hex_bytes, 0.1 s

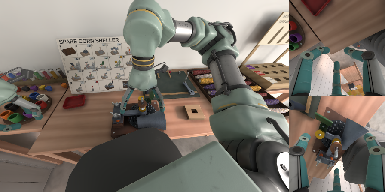R -9 289 240, -3 100 -4, 7 -4 -100, 142, tips 0 -82 147, 71 41 146, -71 41 147. L -386 282 164, -1 100 1, 99 1 11, 45, tips 0 30 146, 27 -15 147, -26 -16 146. Base. Head -22 47. Camera 430, 0 73 68, 100 0 0

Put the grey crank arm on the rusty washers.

83977681280281A85619B80086F7FF7A07D17FE8617C37FF7FE7FB802800800800AEE800800800800800800800800800800800800800800
